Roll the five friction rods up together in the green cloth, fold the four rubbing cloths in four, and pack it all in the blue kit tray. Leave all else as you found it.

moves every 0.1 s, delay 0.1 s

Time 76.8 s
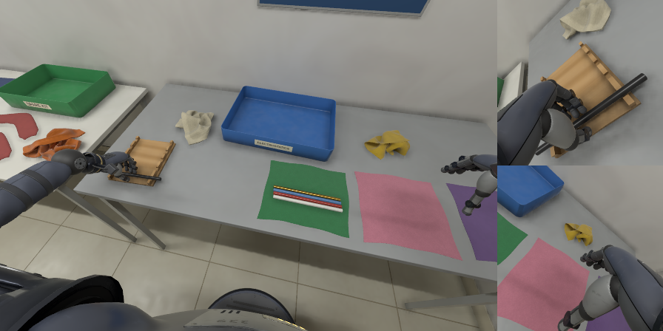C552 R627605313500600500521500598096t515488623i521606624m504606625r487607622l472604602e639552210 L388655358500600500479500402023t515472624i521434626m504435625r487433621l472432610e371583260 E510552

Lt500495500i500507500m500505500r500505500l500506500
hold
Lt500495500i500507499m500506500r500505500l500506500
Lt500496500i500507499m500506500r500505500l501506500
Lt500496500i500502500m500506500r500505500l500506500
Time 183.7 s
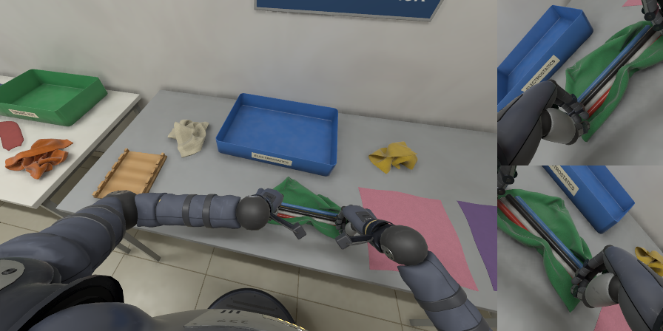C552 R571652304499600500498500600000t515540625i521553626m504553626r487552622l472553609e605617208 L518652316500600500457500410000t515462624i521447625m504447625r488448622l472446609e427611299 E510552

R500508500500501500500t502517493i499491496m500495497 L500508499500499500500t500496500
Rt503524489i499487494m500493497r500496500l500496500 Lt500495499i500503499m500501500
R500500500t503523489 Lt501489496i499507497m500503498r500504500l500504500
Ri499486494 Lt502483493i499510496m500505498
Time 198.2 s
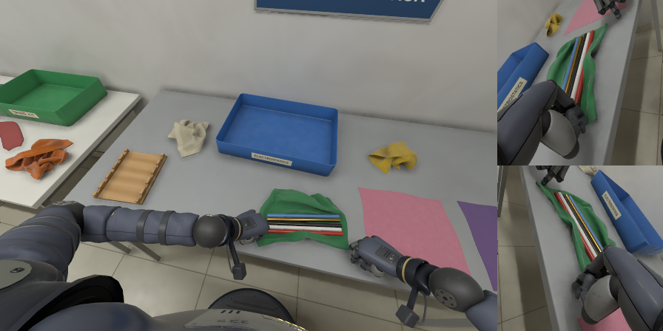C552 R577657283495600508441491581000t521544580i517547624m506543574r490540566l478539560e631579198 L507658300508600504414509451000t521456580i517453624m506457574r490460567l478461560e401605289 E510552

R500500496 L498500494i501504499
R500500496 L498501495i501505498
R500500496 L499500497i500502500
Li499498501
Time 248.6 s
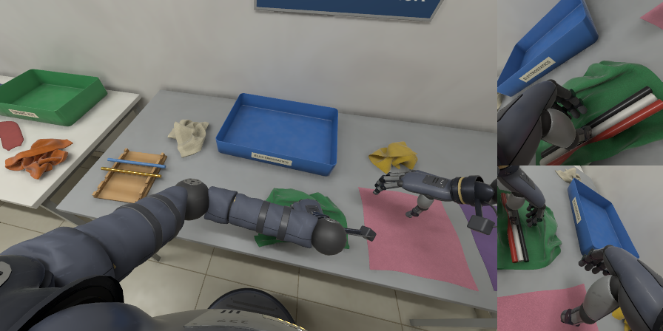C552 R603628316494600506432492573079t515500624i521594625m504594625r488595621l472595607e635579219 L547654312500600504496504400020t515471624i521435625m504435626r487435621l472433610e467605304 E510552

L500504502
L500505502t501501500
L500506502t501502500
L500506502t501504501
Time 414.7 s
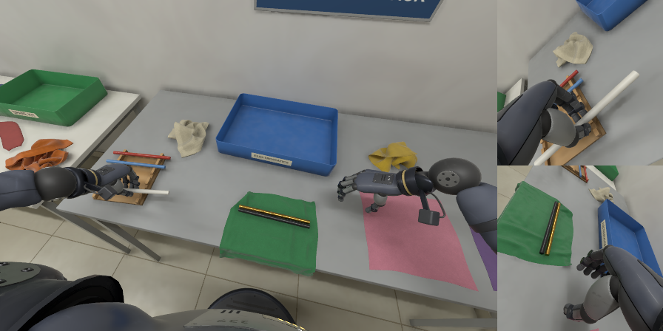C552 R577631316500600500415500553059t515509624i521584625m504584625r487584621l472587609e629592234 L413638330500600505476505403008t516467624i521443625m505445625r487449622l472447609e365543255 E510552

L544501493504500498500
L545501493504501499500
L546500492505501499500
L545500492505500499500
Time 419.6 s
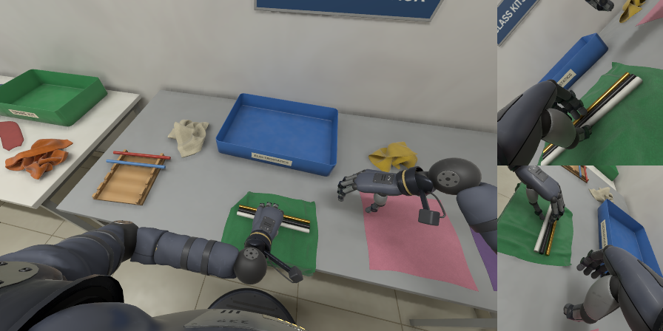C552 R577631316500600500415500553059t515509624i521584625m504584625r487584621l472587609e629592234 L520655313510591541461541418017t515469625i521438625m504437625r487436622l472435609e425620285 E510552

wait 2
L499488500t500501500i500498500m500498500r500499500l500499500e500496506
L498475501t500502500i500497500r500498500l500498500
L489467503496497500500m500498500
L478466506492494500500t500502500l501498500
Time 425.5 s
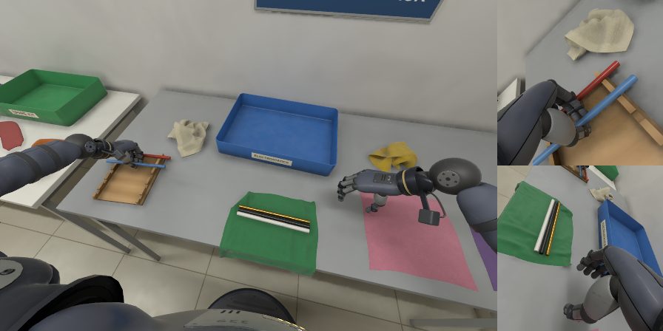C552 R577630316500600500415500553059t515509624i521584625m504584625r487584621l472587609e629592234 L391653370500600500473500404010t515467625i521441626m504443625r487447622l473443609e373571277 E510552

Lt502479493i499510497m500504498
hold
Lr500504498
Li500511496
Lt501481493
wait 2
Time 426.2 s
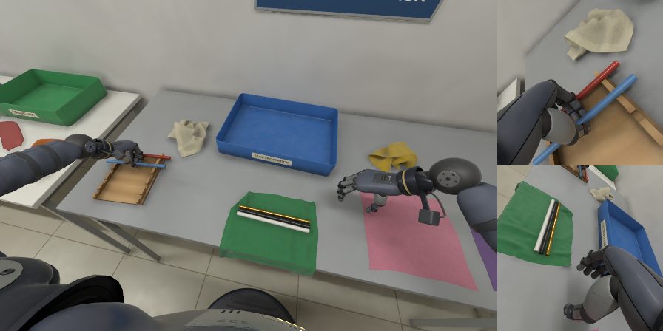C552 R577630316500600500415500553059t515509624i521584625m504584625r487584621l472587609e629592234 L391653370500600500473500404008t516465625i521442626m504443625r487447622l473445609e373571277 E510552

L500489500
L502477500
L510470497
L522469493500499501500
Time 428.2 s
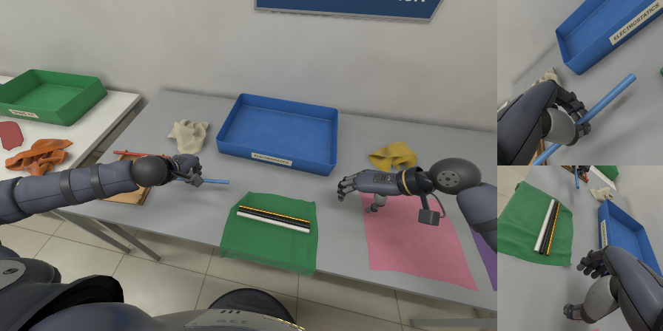C552 R577631316500600500415500553059t515509624i521584625m504584625r487584621l472587609e629592234 L460639339501600506475506403008t516465624i521441626m504443625r487447622l473445609e379580282 E510552

L539501480501500499500
L539501480501501499500
L540501480501501500500e529527516
L540501481501500500500e534527517
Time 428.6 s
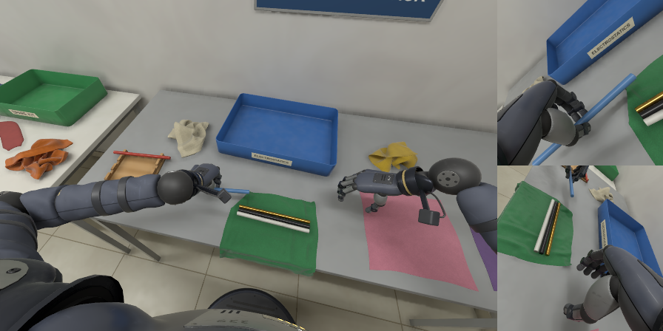C552 R577631316500600500415500553059t515509624i521584625m504584625r487584621l472587609e629592234 L477639331502600508474508404008t516465624i521441626m504443625r487447622l473445609e390593288 E510552

L541500483502500500500e537527516
L541501484e539526514
L541501486501501500500e542524512
L542502487501501499500e543522510
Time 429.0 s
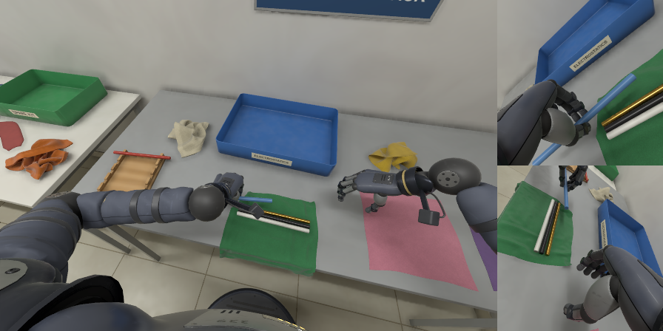C552 R577631316500600500415500553059t515509624i521584625m504584625r487584621l472587609e629592234 L495639324502599510474510404008t516465624i521441626m504443625r487447622l473445609e407604295 E510552

L542505489502501499500e543520508
L541508490e542517505
L540513491501502500500e539515502
L537517491501502500500e534513499
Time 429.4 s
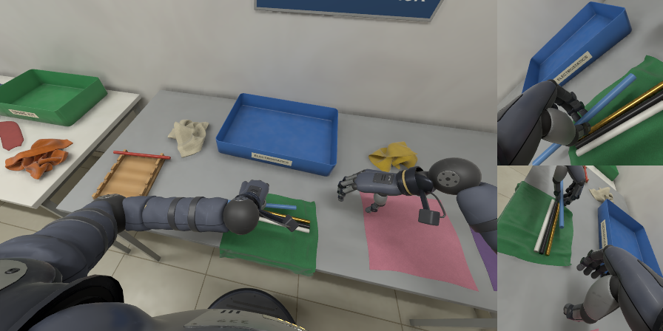C552 R577630316500600500415500553059t515509624i521584625m504584625r487584621l472587609e629592234 L513643320503599512472512405008t516465624i521441626m504443625r487447622l473445609e425611297 E510552

L528515493501502499500
L518509495
L508504498t499482494r501504498
hold
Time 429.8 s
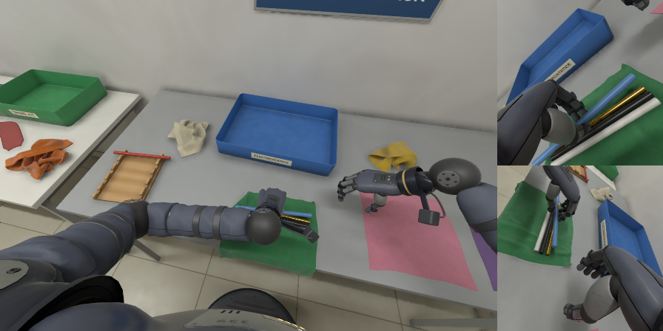C552 R577631316500600500415500553059t515509624i521584625m504584625r487584621l472587609e629592234 L522648318504599513471513405008t516465624i521441626m504443625r487447622l473445609e433615296 E510552

L499500500
hold
hold
hold
L500502500499501500500
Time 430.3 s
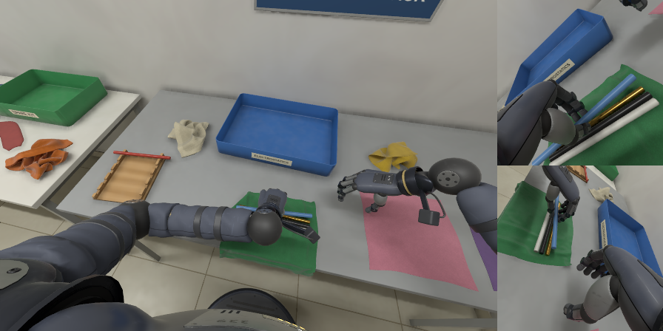C552 R577631316500600500415500553059t515509624i521584625m504584625r487584621l472587609e629592234 L522648318504599513471513405008t515465625i521441626m504443625r487447622l473445609e433615296 E510552

L500505500498503501500
L500507501498504501500
L500508501497504501500
L501509500496505501500
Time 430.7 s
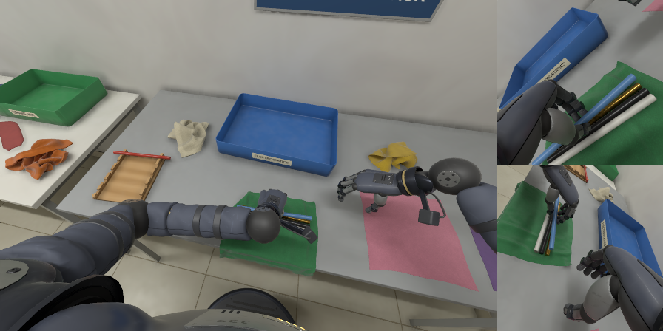C552 R577631316500600500415500553059t515509624i521584625m504584625r487584621l472587609e629592234 L522651318503600509466510407008t515465625i521441626m504443625r487447622l473445609e431614296 E510552

L501508500497505500500
L500506500498504500500
L500505500498503501500
hold
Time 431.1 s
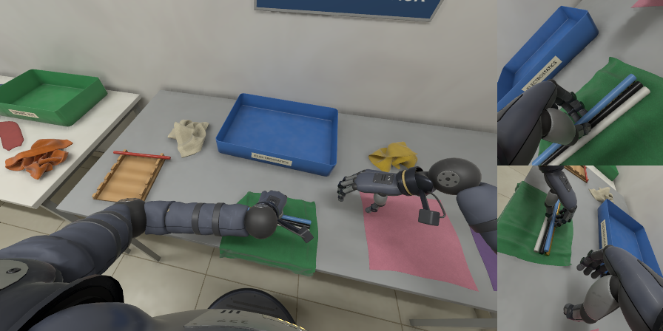C552 R577631316500600500415500553059t515509624i521584625m504584625r487584621l472587609e629592234 L523654318503600505460506409008t515465625i521441626m504443625r487447622l473445609e430614297 E510552

hold
hold
Lt499491497i500506498m500502499r501502499
Lt500501500i500501500m500501500r500501500
Lt500501500i500498500m500498500r500498500l500498500
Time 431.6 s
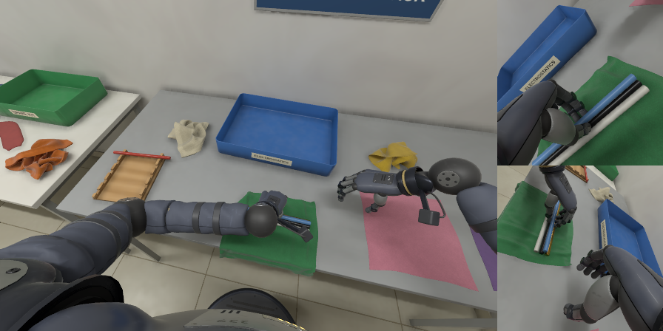C552 R577631316500600500415500553059t515509624i521584625m504584625r487584621l472587609e629592234 L523654318503600505460505409009t515467625i521441626m504443625r487447622l473445609e430613297 E510552

Lt500502500i500497500m500497500r500497500l500497500
Lt500503500i500496500m500495500r500496500l500495500
Lt500504500i500496500m500495500r500492500l500493500
Li500498499r500492500l500492500
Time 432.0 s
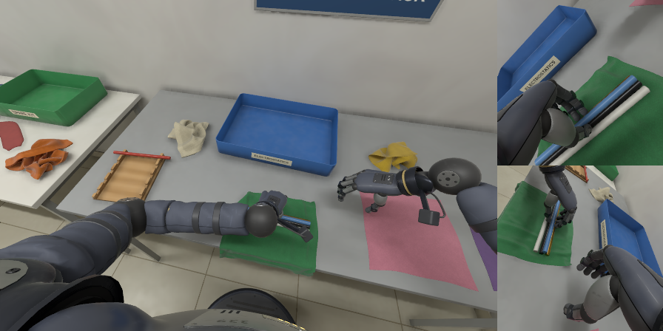C552 R577631316500600500415500553059t515509624i521584625m504584625r487584621l472587609e629592234 L523654318503600505460505409017t516469625i521437626m504438625r487442622l473440609e430613297 E510552

Lt499502499
hold
Lt499500499
Lt500499500
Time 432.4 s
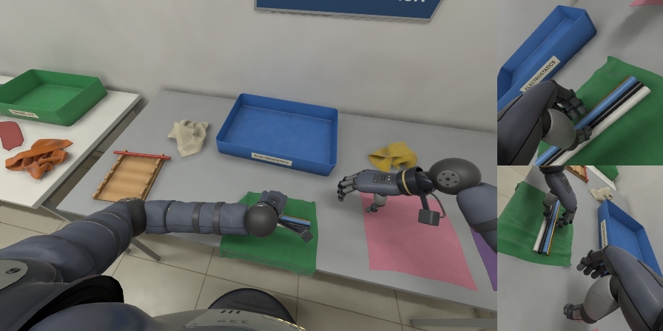C552 R577631316500600500415500553059t515509624i521584625m504584625r487584621l472587609e629592234 L523654318502600505460505409020t515471624i521436625m504437625r487436622l473434609e430613297 E510552

hold
hold
hold
L500488500m500499500r500499500l500499500
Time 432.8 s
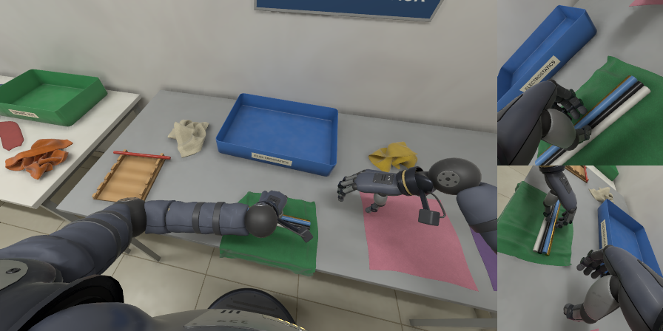C552 R577631316500600500415500553059t515509624i521584625m504584625r487584621l472587609e629592234 L523654318502600505460505409019t515470624i521436625m504437625r487436622l473434609e430613297 E510552

L498475500501499499500t500501500i500499500m500498500r500498500l500498500e500492509
L488467502505497498500
L476467504509494497500t500502500
L465473506510493496500
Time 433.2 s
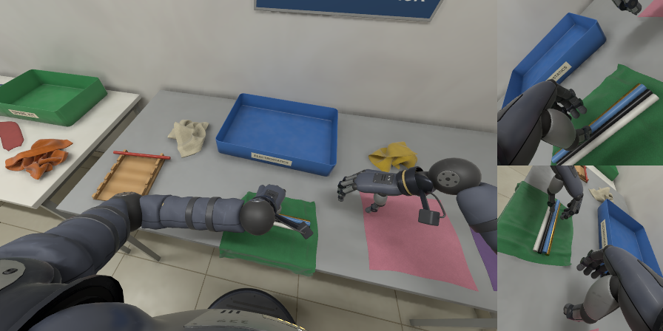C552 R577631316500600500415500553059t515509624i521584625m504584625r487584621l472587609e629592234 L517641319505599512464513408021t515471624i521435625m504435625r487434622l473433609e426610299 E510552

L458481508509493497500i500499500m500499500l500499500
L454490510507494498500e455486491
L453496512504496499500e452480489
L454499516500498500500e451475488
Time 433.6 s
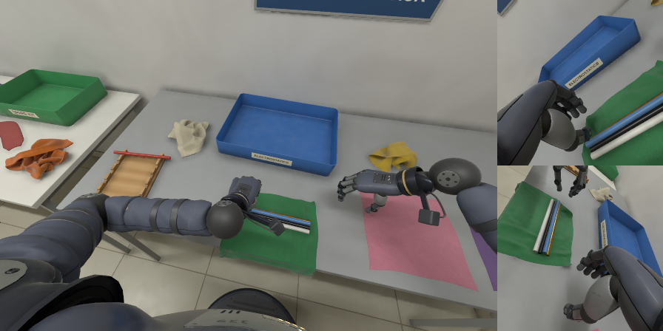C552 R577631316500600500415500553059t515509624i521584625m504584625r487584621l472587609e629592234 L498636323507597523473524407023t515472624i521434625m504434625r487434622l473432609e408605294 E510552

L455500520497499501500e454470488
L457500523496500501500e458467489
L458500526497500501500e463467488
L459500528497500501500e469468487
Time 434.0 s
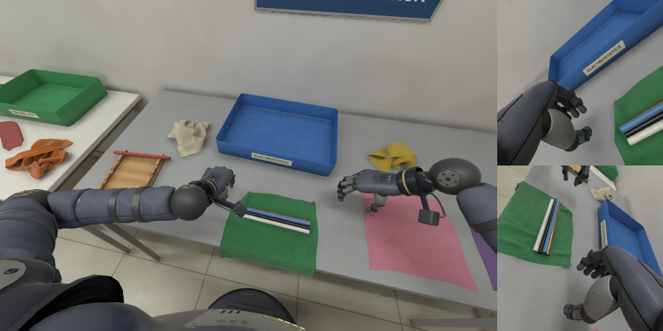C552 R577630316500600500415500553059t515509624i521584625m504584625r487584621l472587609e629592234 L479636333506598519473519406023t515472624i521434625m504434625r487434622l473432609e389591289 E510552

L460500529497499501500e474470488
L461499530497499501500
L462500531497500501500
L462500532497500501500
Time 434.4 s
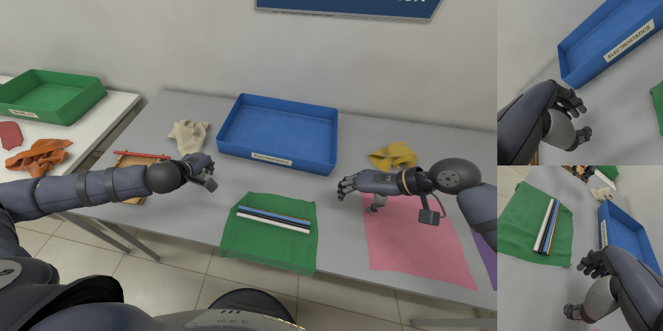C552 R577630316500600500415500553059t515509624i521584625m504584625r487584621l472587609e629592234 L462636345504599514473514405023t515472624i521434625m504434625r487434622l473432609e379579284 E510552

L462500531497500501500
L462499531497500501500
L462500530497499501500
L461500530497499501500
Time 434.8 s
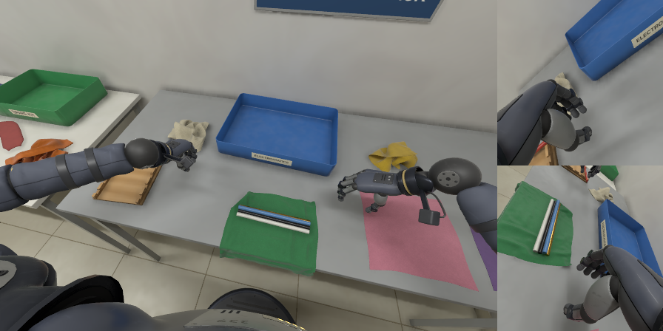C552 R577630316500600500415500553059t515509624i521584625m504584625r487584621l472587609e629592234 L445636359503600509473509404023t515472624i521434625m504434625r487434622l473432609e376572282 E510552

L460500529497500501500
L459499528497500501500
L458500526497500501500
L457500523497500501500
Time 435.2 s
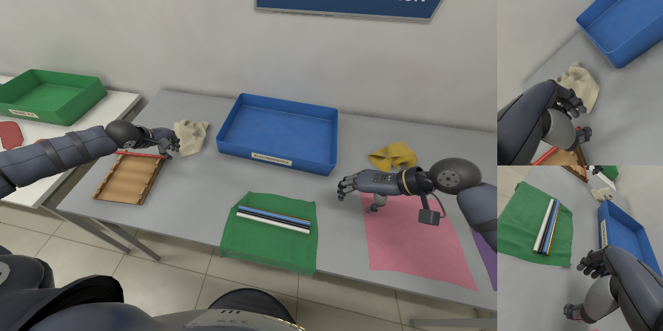C552 R577630316500600500415500553059t515509624i521584625m504584625r487584621l472587609e629592234 L427636371501600504473504404023t515472624i521434625m504434625r487434622l473432609e375569282 E510552

L456500520497500501500e500493503
L455503516498500501500
L455506513499500501500
L457515510
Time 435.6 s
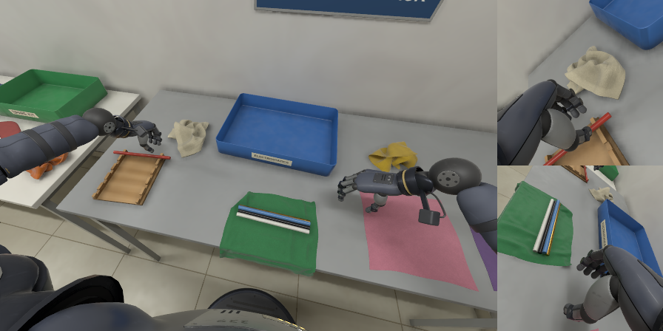C552 R577630316500600500415500553059t515509624i521584625m504584625r487584621l472587609e629592234 L408637378500600500474500404023t515472624i521434625m504434625r487434622l473432609e375567282 E510552

L461522509
L470520507
L480513504
L491507501
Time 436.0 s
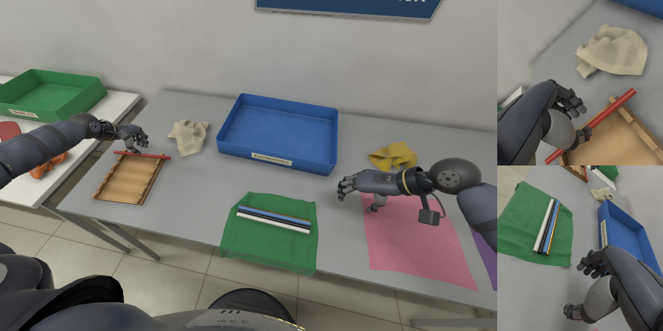C552 R577630316500600500415500553059t515509624i521584625m504584625r487584621l472587609e629592234 L394645381500600500474500404023t515472624i521434625m504434625r487434622l473432609e377571283 E510552

L498502500
L500499500500500500500
hold
hold
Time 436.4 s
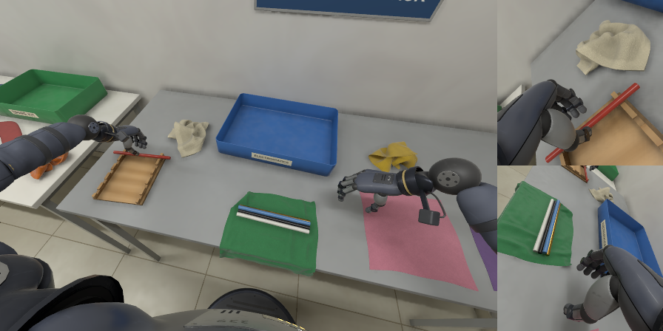C552 R577630316500600500415500553059t515509624i521584625m504584625r487584621l472587609e629592234 L393645381500600500473500404023t515472624i521434625m504434625r487434622l473432609e377571284 E510552

L501504500
L501510500i500498500
L501515500t501496500i500501500m500501500
L500516500500501500500t500500501i500501500
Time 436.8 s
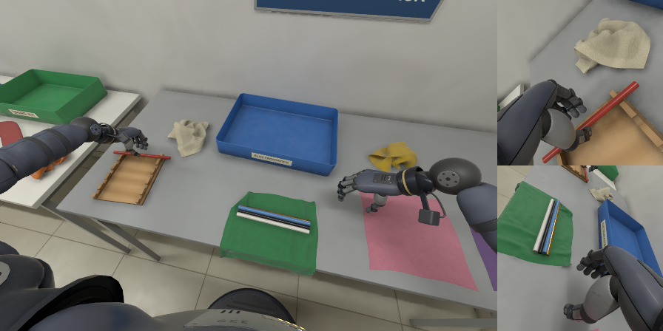C552 R577630316500600500415500553059t515509624i521584625m504584625r487584621l472587609e629592234 L394649381500600500474500404022t515471624i521434625m504434625r487434622l473432609e378573285 E510552

L500514500t500495499i500502500m500501500
L500509500t500501500i500500501
hold
hold
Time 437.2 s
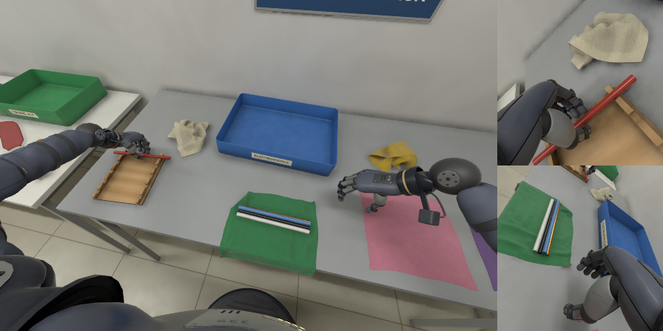C552 R577630316500600500415500553059t515509624i521584625m504584625r487584621l472587609e629592234 L394653381500600500473500404020t515470624i521435626m504435625r487434622l473432609e379575285 E510552

hold
L500500500t500496500i500507499m500505500r500506500l500504500
hold
Lt500496500i500506500m500505500r500506500l500504500
Lt500496500i500504500m500505500r500506500l500504500
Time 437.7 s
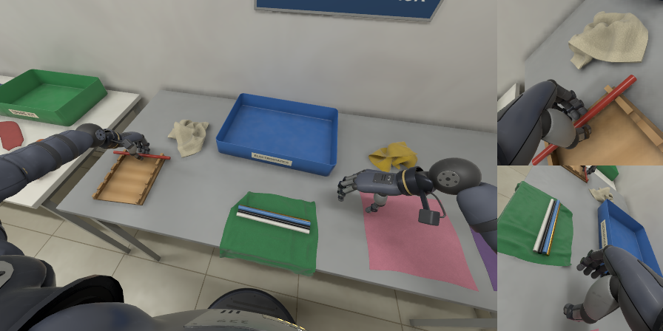C552 R577630316500600500415500553059t515509624i521584625m504584625r487584621l472587609e629592234 L394653381500600500473500404013t515468624i521440625m504439625r487439622l472435609e379575285 E510552

Lt500501500i500499500m500505500r500506500l500504500
Lm500505500r500506500l500504500
Lt500498500i500502500m500500499l500506500
Lt500491498i499506499m500501499l500506500
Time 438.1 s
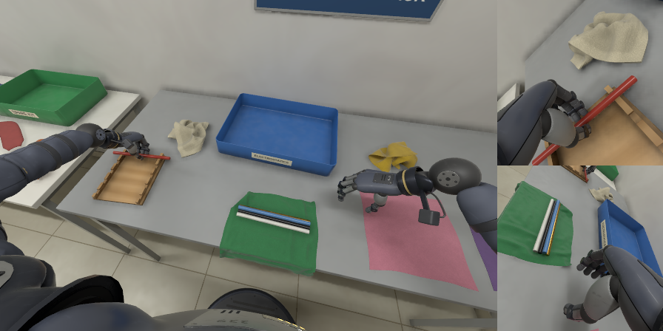C552 R577630316500600500415500553059t515509624i521584625m504584625r487584621l472587609e629592234 L394653381500600500473500404012t515469624i521440626m504444626r487446622l472440609e379575285 E510552

Lt501485495i499509497m500502498
Lt502482494i499510496m500505498r501503499
hold
Lt501484495r501504498
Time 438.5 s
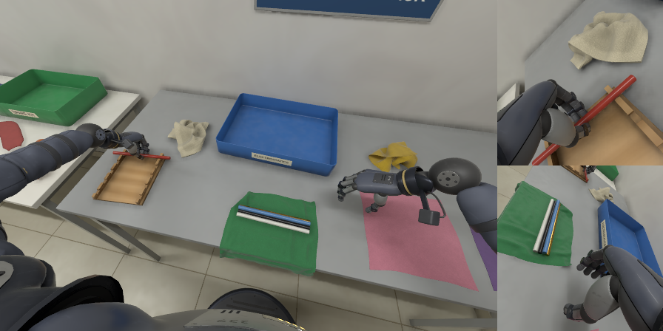C552 R577630316500600500415500553059t515509624i521584625m504584625r487584621l472587609e629592234 L394653381500600500473500404008t515466624i521442625m504444625r487447622l472446609e379575285 E510552

hold
hold
L500488500
L502476499
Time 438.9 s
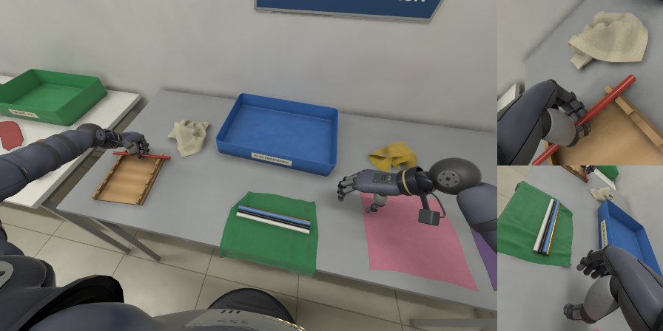C552 R577630316500600500415500553059t515509624i521584625m504584625r487584621l472587609e629592234 L394653381500600500472500404008t515466624i521442625m503444625r487447622l472446609e378574285 E510552

L511469496500499500500
L523470493500498501500
L533477490500497500500
L539485488500498500500e496491496
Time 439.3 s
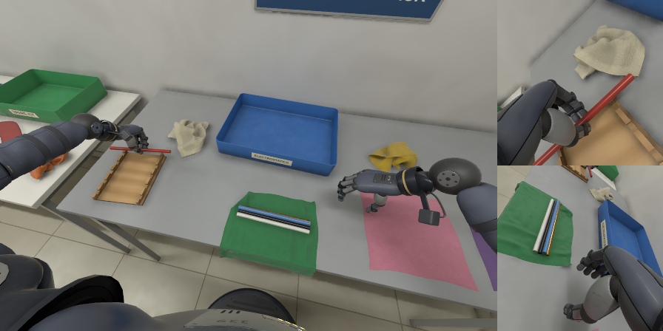C552 R577630316500600500415500553059t515509624i521584625m504584625r487584621l472587609e629592234 L401641379499600500474500403008t516466624i521442625m503444625r488448622l472446609e375569282 E510552

L541493484501499500500e497494497
L542498482503500499500
L540500479503500498500
L539500477503500498500
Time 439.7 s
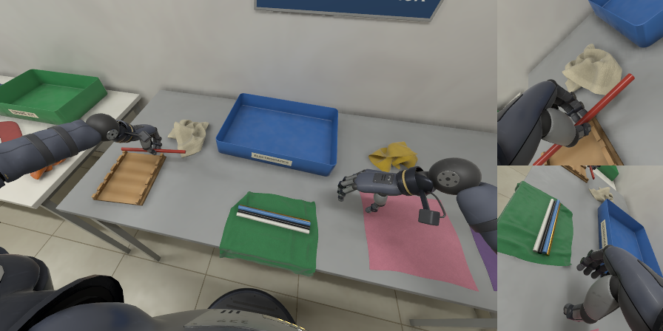C552 R577630316500600500415500553059t515509624i521584625m504584625r487584621l472587609e629592234 L418638372500600503475503403008t516466624i521442625m503444625r488448622l472446609e374567280 E510552

L538500475504500499500
L538501473503500499500
L536500472503500499500
L535500472503500499500
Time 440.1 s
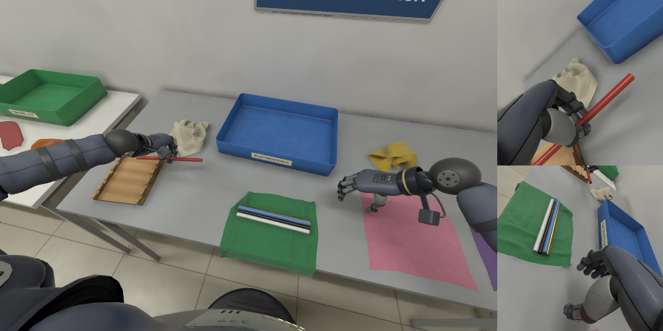C552 R577630316500600500415500553059t515509624i521584625m504584625r487584621l472587609e629592234 L435638361502600508476508403008t516466624i521442625m503444625r488448622l472446609e374570279 E510552

L535500472503500499500t500484494m501503499r500502499
L535501471503500499500
L535501471503501499500
L535501471503501499500e508514507
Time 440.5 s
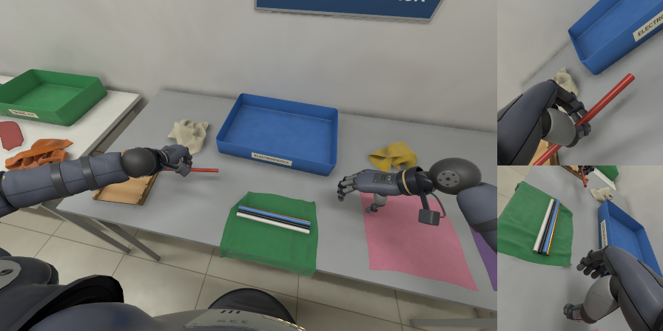C552 R577630316500600500415500553059t515509624i521584625m504584625r487584621l472587609e629592234 L451638349503599513476514404008t516466624i521442625m504444625r487448622l472446609e375575279 E510552

L535500471503500499500
L535500471503500499500
L535501471503500499500
L536502473503501499500
